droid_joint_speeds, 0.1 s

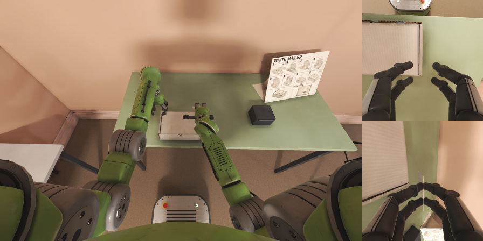R joints -19 -47 81 62 -10 -52 42, 580 -101 180, 82 -1 -57, 57 0 82, 0, tips 19 -4 145, 18 7 145, -18 7 145, -18 -4 145. L joints -7 13 56 33 45 -127 -38, 592 133 149, 0 0 -100, 1 100 0, 39, tips 18 27 146, 18 -28 147, -18 -28 147, -18 27 147. Torso joints 758. Base. Head 0 57. Camera 102 0 812, 54 0 -84, 0 -100 0

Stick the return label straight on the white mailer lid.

[-0.92, 0.06, -0.07, 0.05, -0.57, -0.62, 1.20, 1.00, 0.000, 0.000, 0.000, 0.000, 0.000, 0.000, 0.000, -0.006, -0.010, 0.000, 0.000, 0.000, 0.00, -0.01, 0.01, 0.00, 0.00, 0.00, 0.00, 0.69, 0.000, 0.000, 0.000, 0.000, 0.000, 0.000, 0.000, 0.000, 0.000, 0.000, 0.000, 0.000, 0.000, 0.000, 0.000, 0.00, 0.00, 0.00]
